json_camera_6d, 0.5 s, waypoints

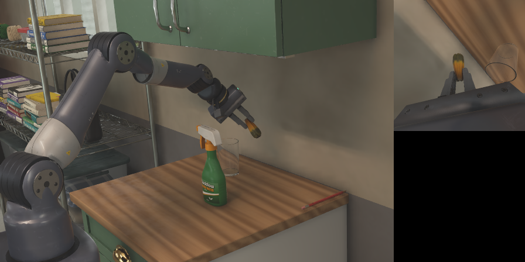R 156 -30 1715, 68 55 48, -70 69 20, 19. Camera 649, -8 -96 -28
{"arm": {"position": [0.156, -0.030, 1.715], "rotation": [0.221, 0.473, -0.853, -0.698, 0.687, 0.200], "gripper": 0.019}}

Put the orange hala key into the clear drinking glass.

{"arm": {"position": [0.105, -0.044, 1.753], "rotation": [-0.195, 0.766, -0.612, -0.724, 0.309, 0.617], "gripper": 0.017}}
